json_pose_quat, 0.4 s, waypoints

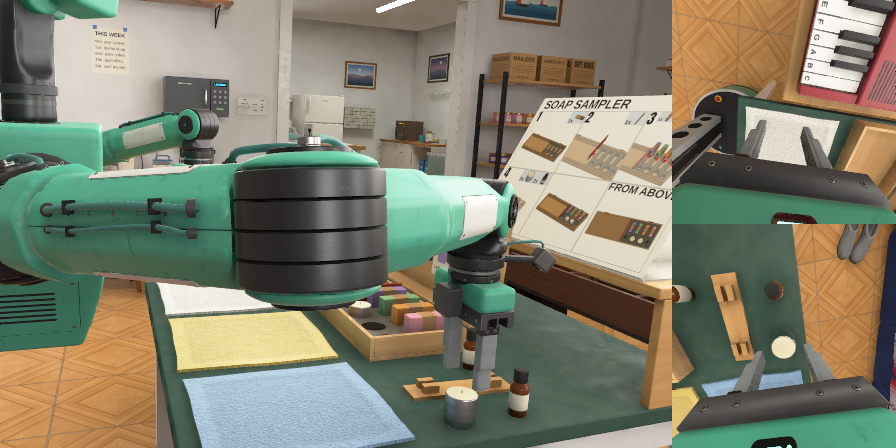R 576 -360 74, 1 0 -100, -1 -100 0, 58. L 346 392 145, 0 0 -100, 100 -1 0, 51. Base. Camera 154 -957 379, 36 92 -17, 93 -36 5
{"right": {"position": [0.576, -0.360, 0.074], "rotation": [0.002, -1.000, 0.004, -0.006], "gripper": 0.058}, "left": {"position": [0.346, 0.392, 0.145], "rotation": [0.002, 0.712, 0.702, 0.001], "gripper": 0.051}, "base": [0.000, 0.000, 0.000]}

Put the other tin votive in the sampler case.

{"right": {"position": [0.576, -0.359, 0.034], "gripper": 0.054}}
